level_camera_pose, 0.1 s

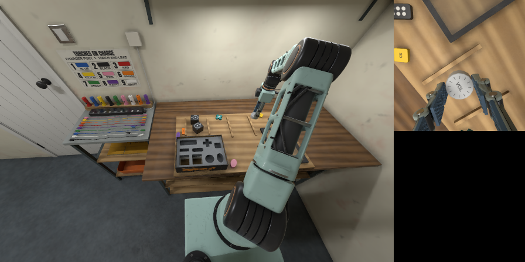R 371 570 601, 0 100 1, -26 1 -97, 46. Base. Camera 724, 0 78 63, 100 0 0
R593643400500600501474501403046 B500500500

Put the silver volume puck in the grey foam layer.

R583643391500600500466501406038
